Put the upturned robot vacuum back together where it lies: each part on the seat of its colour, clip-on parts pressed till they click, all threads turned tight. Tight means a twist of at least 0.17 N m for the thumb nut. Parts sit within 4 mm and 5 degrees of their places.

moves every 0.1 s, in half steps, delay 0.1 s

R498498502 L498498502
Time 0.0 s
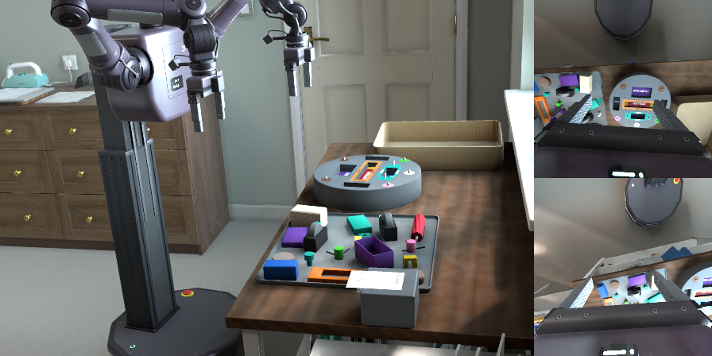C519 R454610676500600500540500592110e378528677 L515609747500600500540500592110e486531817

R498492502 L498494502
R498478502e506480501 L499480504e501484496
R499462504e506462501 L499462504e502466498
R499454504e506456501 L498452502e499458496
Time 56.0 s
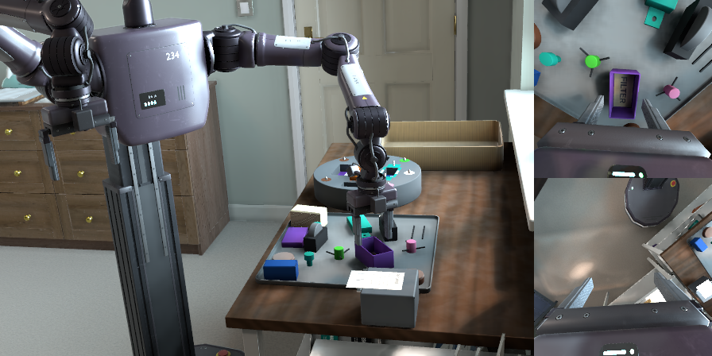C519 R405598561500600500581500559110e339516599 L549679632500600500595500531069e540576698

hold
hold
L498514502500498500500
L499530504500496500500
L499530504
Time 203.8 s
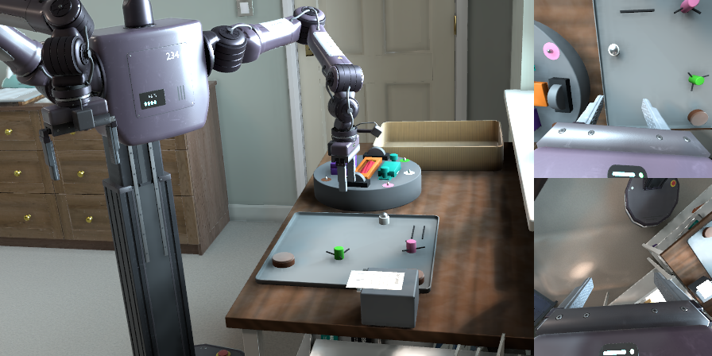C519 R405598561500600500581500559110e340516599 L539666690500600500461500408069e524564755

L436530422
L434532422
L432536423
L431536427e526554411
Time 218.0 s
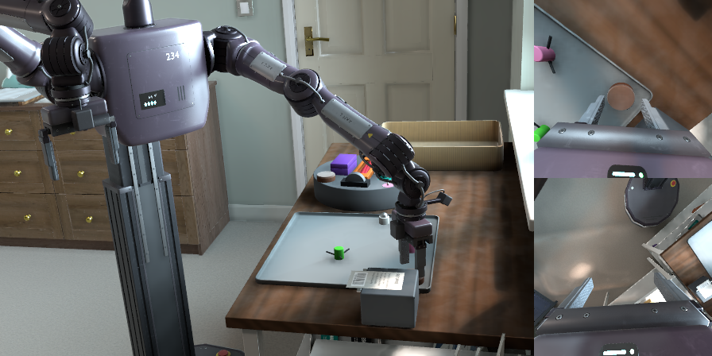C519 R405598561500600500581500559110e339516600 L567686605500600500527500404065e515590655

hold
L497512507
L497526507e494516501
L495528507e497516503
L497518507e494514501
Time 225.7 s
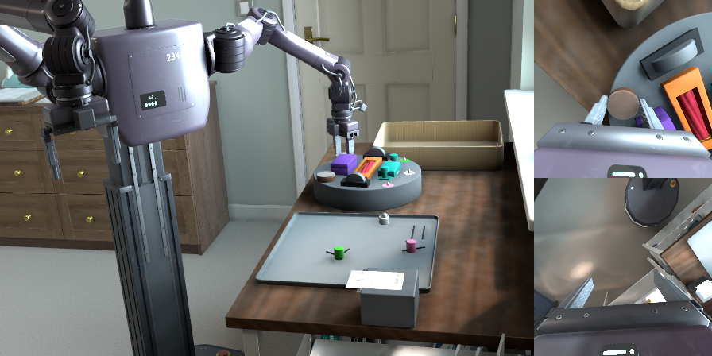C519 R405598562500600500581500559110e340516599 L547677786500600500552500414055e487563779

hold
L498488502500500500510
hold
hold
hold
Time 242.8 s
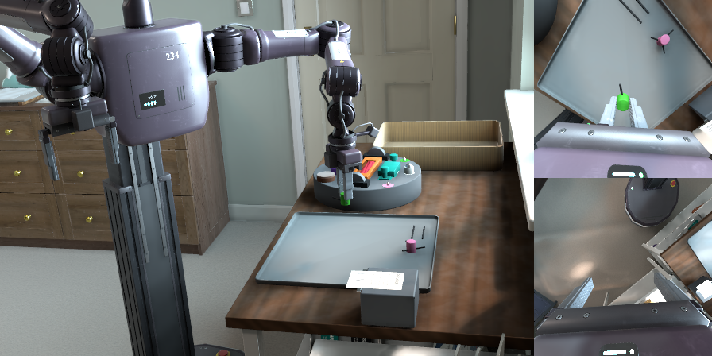C519 R405598561500600500581500559110e340516599 L537659659500600499532499405022e538571727

L548498598502510500500
L547500596502510500500
L547500596500510500500
L547500596500510500500
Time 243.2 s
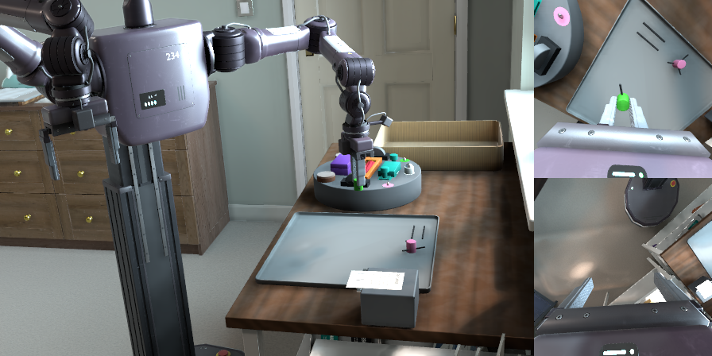C519 R405598561500600500581500559110e340516599 L549659683500600500523500403022e527569750

L547498596500510500500e462496553
L547498596500510500500e463500547
L547498596500510498500e466500540
L547498596502512498500
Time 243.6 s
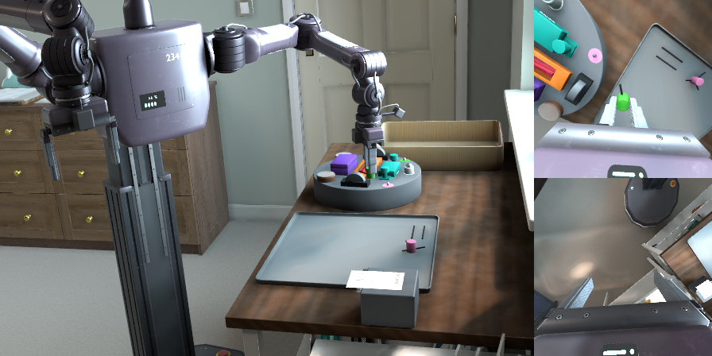C519 R405598561500600500581500559110e340516600 L559659702499600500517500401022e520568759

L545498597502512500500
L545500597500510500500e483476514
L547498594500510498500e488474509
L547498596502510498500
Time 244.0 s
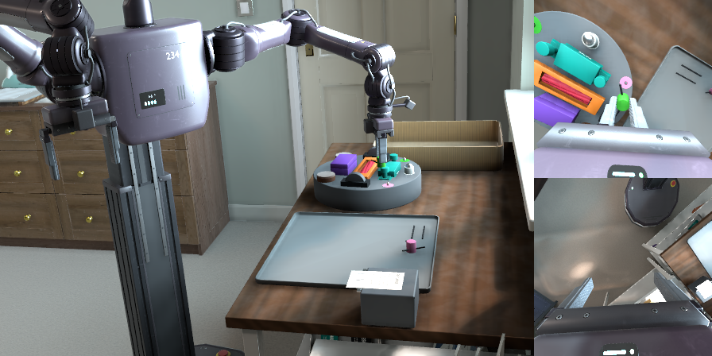C519 R405598561500600500581500559110e340516599 L569659724499600500509500400022e514565765

L547498596502510500500
L547496596500510500500
L545498597500512498500
L545498597500512498500
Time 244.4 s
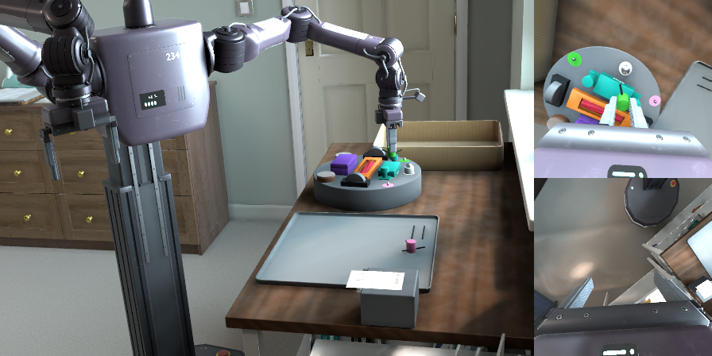C519 R405598561500600500581500559110e340516599 L580659745500600500501500400022e514563765

L545498595502510500500
L543498587502508500500
L539500577502508498500
L527504558502506498500
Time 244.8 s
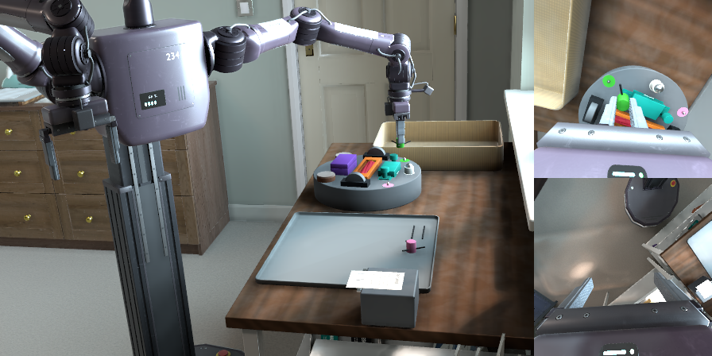C519 R405598561500600500581500559110e340516599 L590659765500600500493500400022e520564759

L514514536500504500500
L506530519
L501540506
L496534501
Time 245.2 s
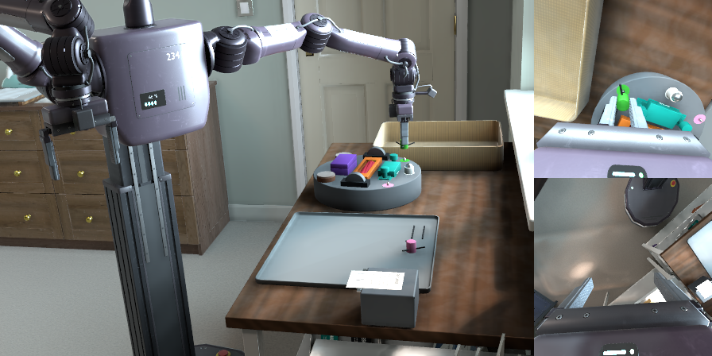C519 R405598561500600500581500559110e340516599 L594665772499600500490500400022e526569751

L496520499
L496506501
L496500501
hold
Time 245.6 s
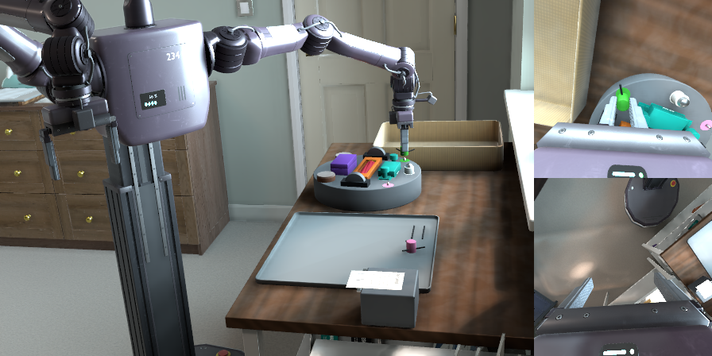C519 R405598561500600500581500559110e340516599 L594668772500600500490500400022e527569751

hold
hold
hold
L496496499
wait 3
L498504500
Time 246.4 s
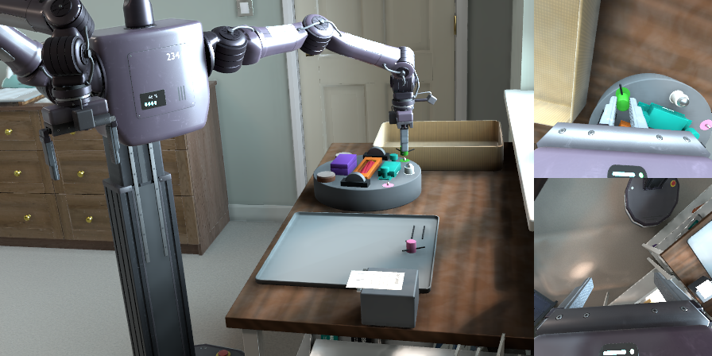C519 R405598561500600500581500559110e340516599 L594668772500600500490500400022e526569751

L498510500
L498512500
L498512500
L498518498
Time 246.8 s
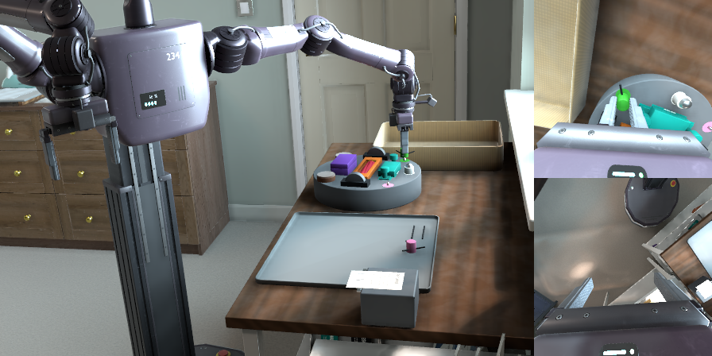C519 R405598561500600500581500559110e340516599 L594670772500600500490500400022e527570750

L498526498
L498530500
L498536498500502500500
L498538498
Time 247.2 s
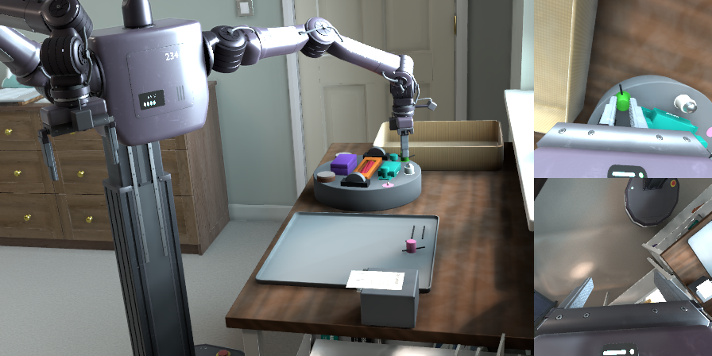C519 R404598561500600500581500559110e340516599 L594673772501600500491500400022e528572749

L498536498
L498524498
L498510498
L498500498
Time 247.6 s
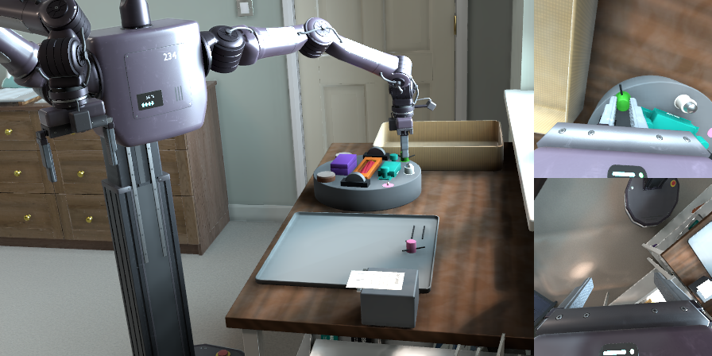C519 R404598561500600500581500559110e340516599 L594673772501600500490500400022e528571749

L496492499
hold
L496490501
hold
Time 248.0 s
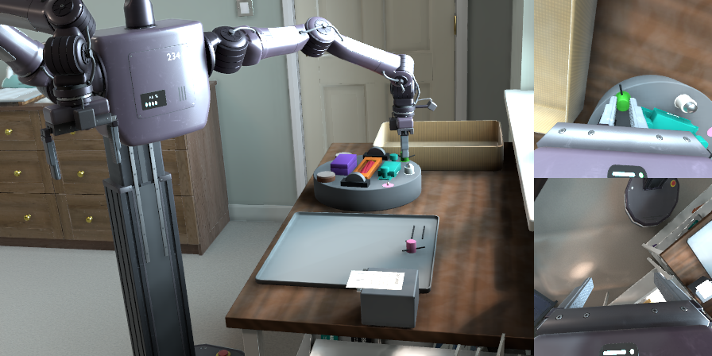C519 R405598562500600500581500559110e340516599 L594673772500600500490500400022e527571750

hold
L496490501500500500511
hold
hold
hold
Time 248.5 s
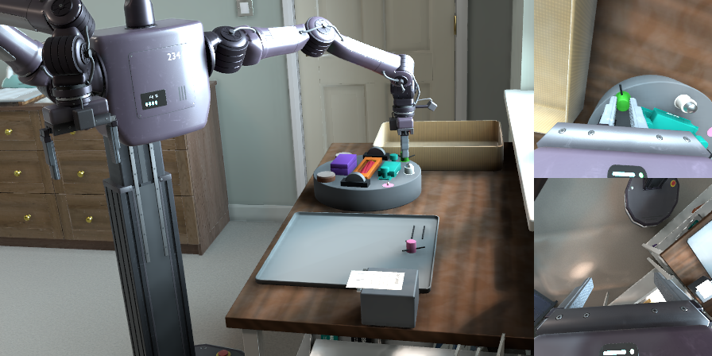C519 R405598562500600500581500559110e340516599 L594673772500600500490500400027e527571750

hold
hold
hold
L498490500
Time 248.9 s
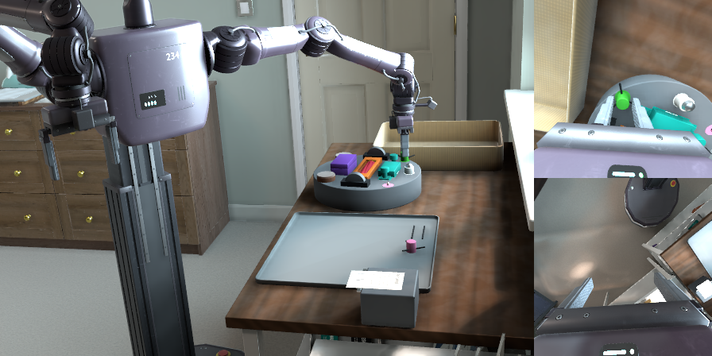C519 R405598561500600500581500559110e340516599 L594672772500600500490500401033e527571750

L497476497
L493460487
L490452473500500500504
L489464449
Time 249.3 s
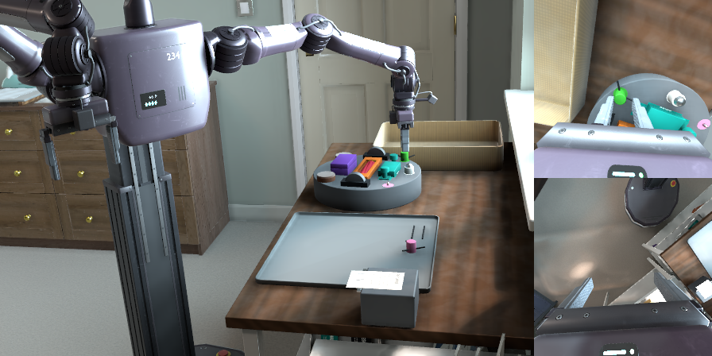C519 R405598561500600500581500559110e340516599 L594666770500600500490500400033e526569752

L485484423e485494517
L482494408e489498517
L480498400e493500508
L480498396
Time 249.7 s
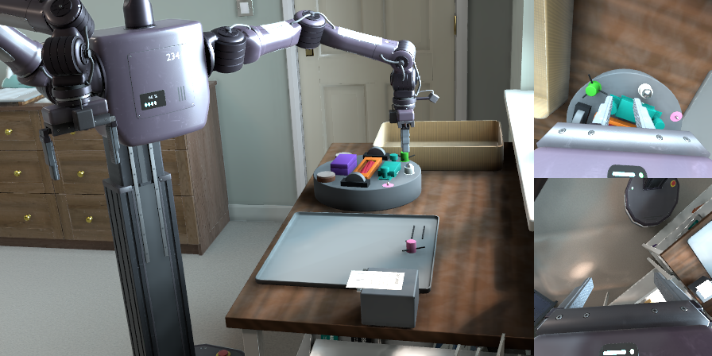C519 R405598561500600500581500559110e340516599 L590663750500600500490500400037e522566757

L480498396
L481498396
L481498396
L480498398
